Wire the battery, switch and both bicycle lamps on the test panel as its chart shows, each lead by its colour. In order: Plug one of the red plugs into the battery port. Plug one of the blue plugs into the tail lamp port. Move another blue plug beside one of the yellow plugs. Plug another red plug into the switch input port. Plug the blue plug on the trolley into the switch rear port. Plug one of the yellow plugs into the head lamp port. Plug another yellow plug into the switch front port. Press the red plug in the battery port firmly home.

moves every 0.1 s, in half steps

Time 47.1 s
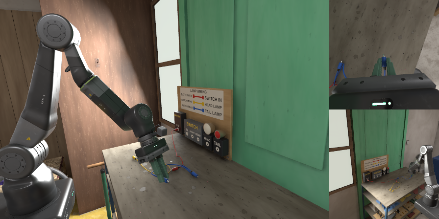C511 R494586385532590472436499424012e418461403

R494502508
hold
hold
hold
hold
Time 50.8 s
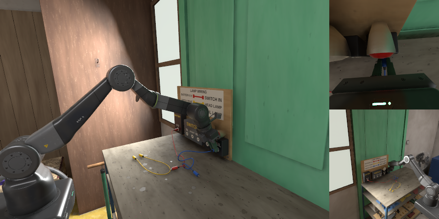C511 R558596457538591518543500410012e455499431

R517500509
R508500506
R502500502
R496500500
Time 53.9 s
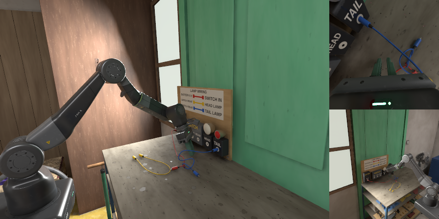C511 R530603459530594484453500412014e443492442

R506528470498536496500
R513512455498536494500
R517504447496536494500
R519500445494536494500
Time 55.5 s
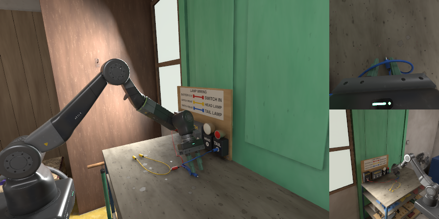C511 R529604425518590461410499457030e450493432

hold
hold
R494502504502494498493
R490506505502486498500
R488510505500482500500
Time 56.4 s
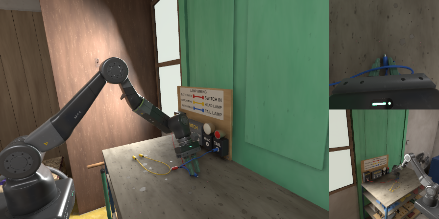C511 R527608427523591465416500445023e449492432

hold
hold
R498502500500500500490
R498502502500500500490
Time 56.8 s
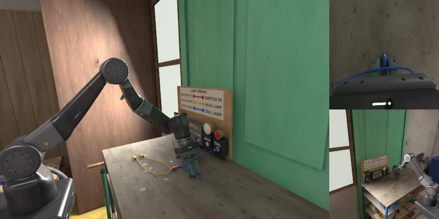C511 R527608427523591465417500445023e449492432

R498500502500500498490
R498500500500500498493
R498502500500500500493
R498502502500500500493
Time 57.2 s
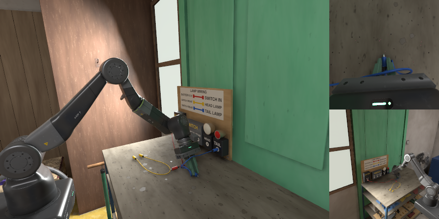C511 R527608427524590464416500445012e449492433

hold
hold
R494480506502498500500
R489458517502494502500
R480444531500484500500
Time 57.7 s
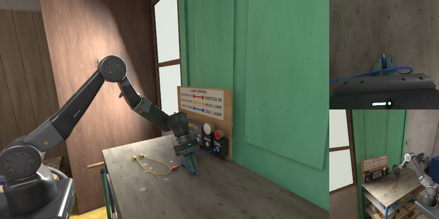C511 R526604429524591466418500443012e446489432

R473444546500476500500
R471448550500470500500
R472456542500466500500
R478464533500464500500
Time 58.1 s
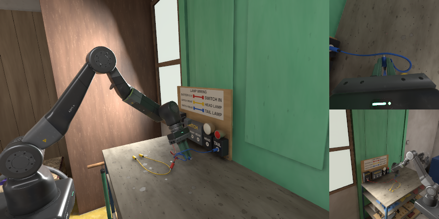C511 R520593438531591472432500426012e436480433

R484474527500464500500
R487480523500464500500
R487480521500464500500
R485478523500464500500
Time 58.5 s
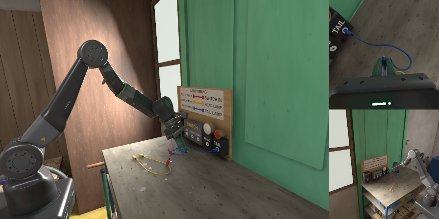C511 R518587444538591482456500410012e430475431

R485480523500462500500
R487480521500462500500
R485482521500464500500
R485480523500464500500
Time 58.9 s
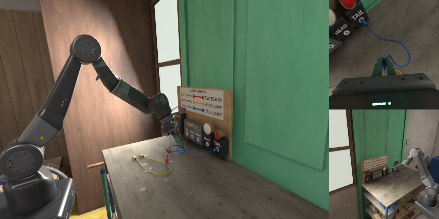C511 R515583448542591493483500401012e425471428

R485480523500464502500
R485482521500464502500
R485484521500464500500
R485486519500462500500
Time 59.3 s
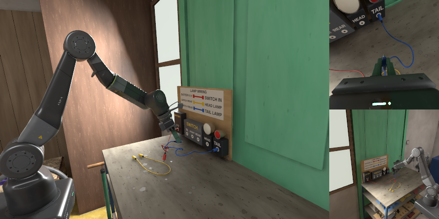C511 R512578453541591505512500401012e421468426

R483490517500462500500
R483492515500464500500
R483494515500464500500
R483496515500462500500
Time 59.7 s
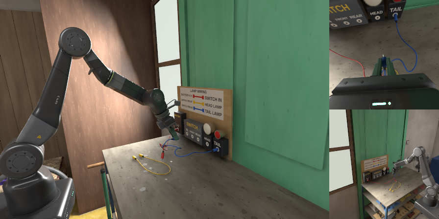C511 R509576456538591517539500408012e418466424

R483496515500462500500
R483496515500464500500
R483496515500464500500
R483496515500462502500
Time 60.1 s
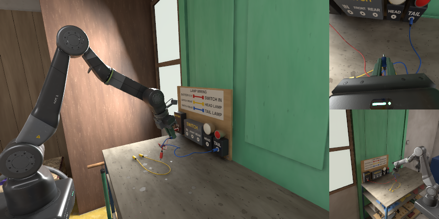C511 R506576459532591527564500423012e417465422

R483496515500462502500
R483496515500464500500
R481496515500464500500
R481496515500462500500
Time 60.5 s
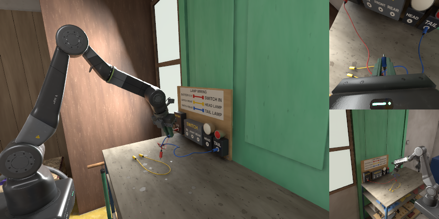C511 R502575462523591535583501444012e418465421

R483496515500462500500
R483498515500464500500
R483496515500464500500
R483496513500462500500
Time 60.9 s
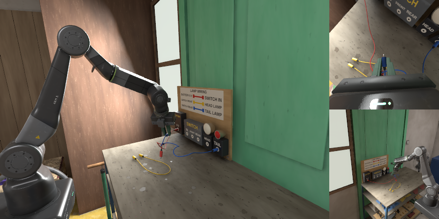C511 R499574465512591540595500470012e419465421

R481496513500462500500
R481496515500464500500
R481498515500464500500
R479498517500464500500
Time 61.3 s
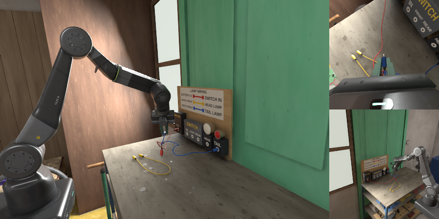C511 R495573468500591542600500498012e421466421

R473500520500464500500
R469502520500462500500
R465504522500462500500
R463504522500464500500
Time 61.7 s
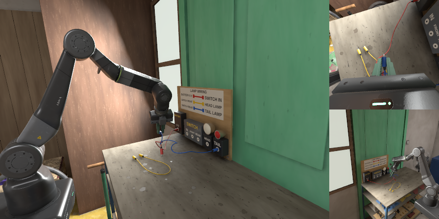C511 R489573472488591541596500527012e422468424

R461504522500464500500
R461504524500464500500
R461504524498464500500
R461504522498464500500
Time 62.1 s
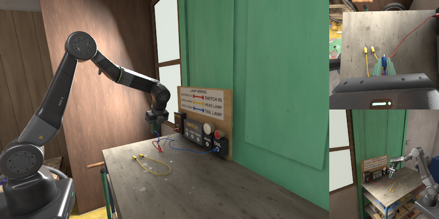C511 R482574477479591536587500550012e422469428

R461504522500462500500
R463504524500462500500
R463504524500464500500
R459504524500468500500
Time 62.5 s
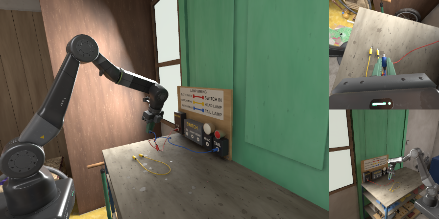C511 R474574482469591528569500573012e421470432

R459506524500470500500
R461506524500478500500
R463506524500486500500
R461506524500490500500
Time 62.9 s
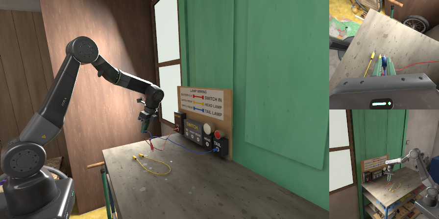C511 R465576488464591521552500585012e419471436

R461508526500490500500
R463508526500490500500
R463508526500492500500
R463506524500492500500
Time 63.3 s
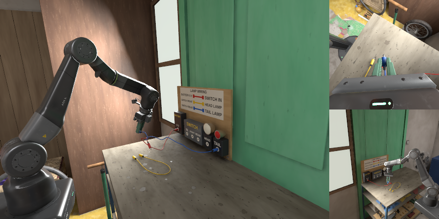C511 R457577493463591519546500589012e416471440

R467506520500492500500
R481504513
hold
hold
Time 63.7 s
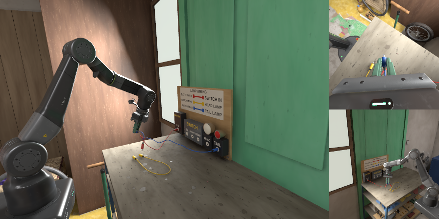C511 R453578496462591517542500591012e414471441

hold
hold
R488502505
R479504509
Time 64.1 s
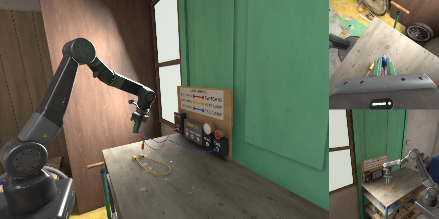C511 R452578496462591517543501591012e413471441

R475504514
R475504514502500500500
R477504511
R477504511
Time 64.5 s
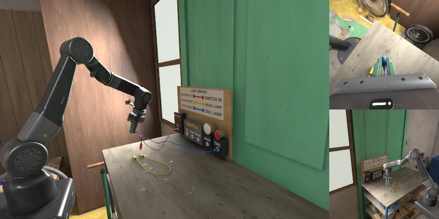C511 R447579499462591518543500591012e411470442

R475504512
R477504511
R486502507
hold
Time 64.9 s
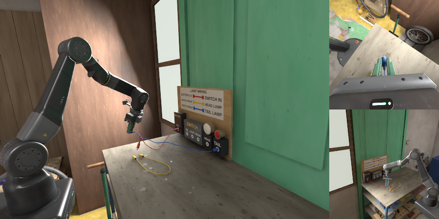C511 R443579501462591518543500591012e409469442

hold
hold
hold
hold
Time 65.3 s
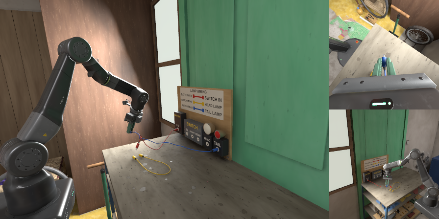C511 R443579500462591518543500591012e409469442

hold
R488502497
R478504493
R473504492
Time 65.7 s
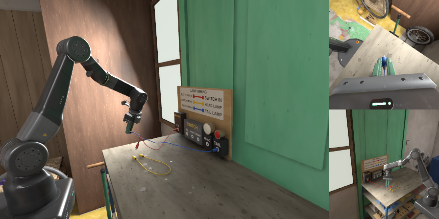C511 R441579500462591518543500591012e408468442

R475502491
R479502487
R483502483
R485502481
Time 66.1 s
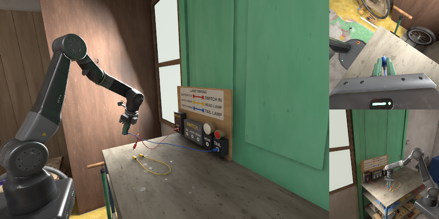C511 R436580496462591518543500591012e405466439

R485502481
R485502481
R487502479
R487502479
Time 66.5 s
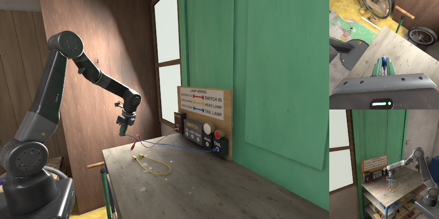C511 R433580492462591518543500590012e403464436

R487502481
R491502490
hold
hold
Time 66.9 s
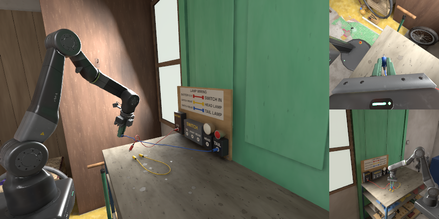C511 R432580489462591518543500591012e402463435

R498500502
hold
R498502498498498500500
R493502480
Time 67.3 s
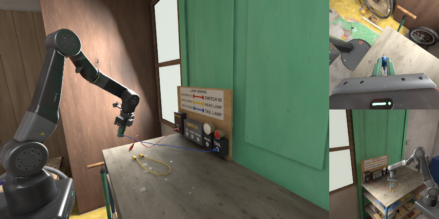C511 R432580489462591518542500591012e402463435

R488504461500496500500
R487504449500494500500
R487504447498494500500
R487504447498494500500
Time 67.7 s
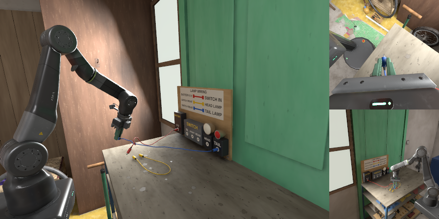C511 R430580478461591516539500592012e401461429

R489506447500494500500
R491506444500494500500
R493506444498494500500
R493506446498494500500
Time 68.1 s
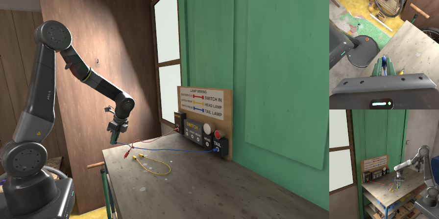C511 R428581465460591514534500594012e399459424

R493506446500494500500
R495504446500494500500
R499504444
R501506444498496500500
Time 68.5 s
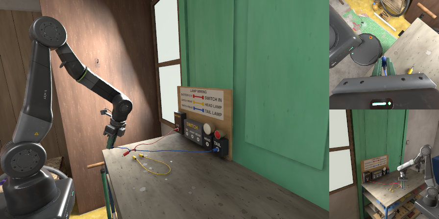C511 R427582453459590513531500595012e398457418

R501506446
R501506446
R503504446
R505504452
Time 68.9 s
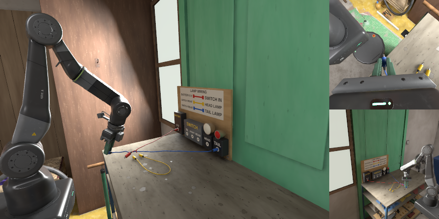C511 R428583440459591512530500596012e399456414

R504504460
R501504476
R500502494
hold
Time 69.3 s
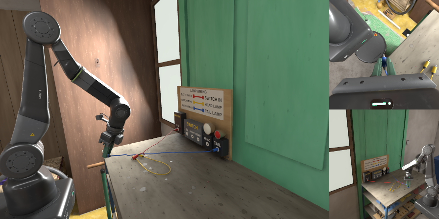C511 R429583434459591512529500596012e399456412

hold
hold
hold
R503502484
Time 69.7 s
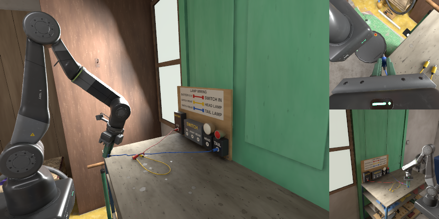C511 R429583434459591512529501596012e399456412

R508504465502498498500
R510504459
R508502459
R510502459
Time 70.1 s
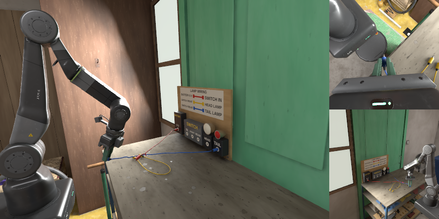C511 R431584426460591513529499596012e400456409

R512502459
R512502459
R512502459
R512502461
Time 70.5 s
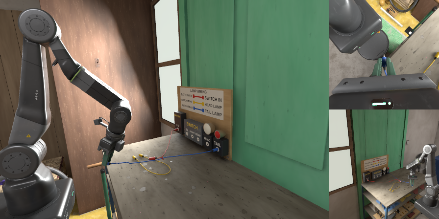C511 R434584417460591513529499596012e402456406

R512500467
R507500482
hold
hold
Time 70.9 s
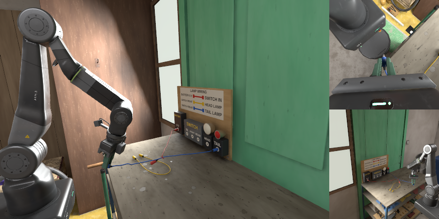C511 R436584411460591512528499596012e404456404

hold
hold
hold
hold
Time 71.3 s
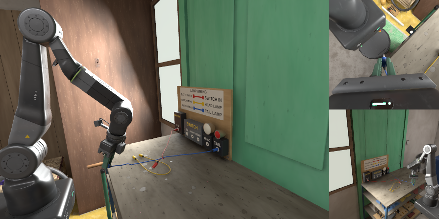C511 R436584411460591512528499596012e404456404

hold
hold
R503502484498502502500
R510502465
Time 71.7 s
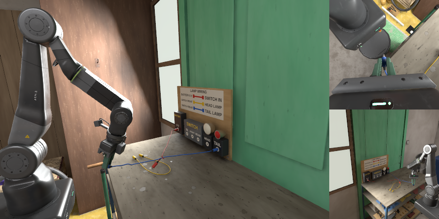C511 R437584410460591512529500596012e404456404

R514502459
R516502459
R518500459
R520500461
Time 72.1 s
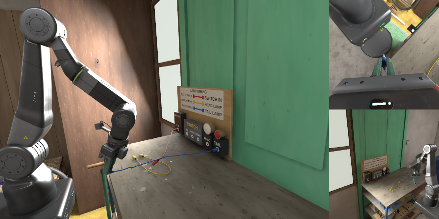C511 R440584402459590513529500596012e408457401

R520502461
R522502461
R522500463
R524500463
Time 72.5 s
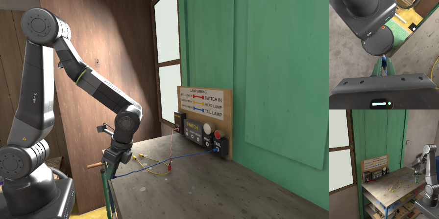C511 R446584392459590512529500596012e412459398

R522500467
R520500471
R511502483
hold
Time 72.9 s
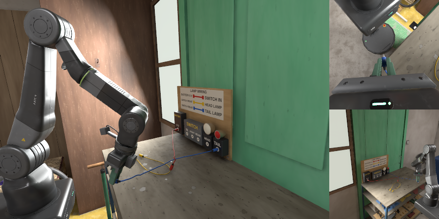C511 R451584385459590512529500596012e416460395

hold
hold
hold
hold
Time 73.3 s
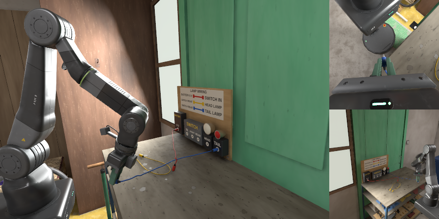C511 R451584385459591512529500596012e416460395

hold
hold
hold
hold
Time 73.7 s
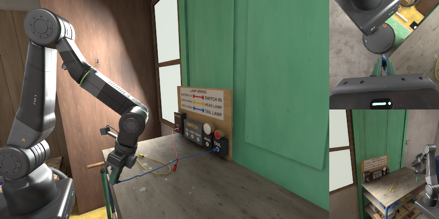C511 R451584385459591512529500596012e416460395

hold
hold
hold
hold
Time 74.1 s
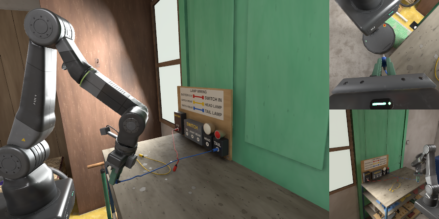C511 R451584385459591512529500596012e416460395

hold
hold
hold
hold
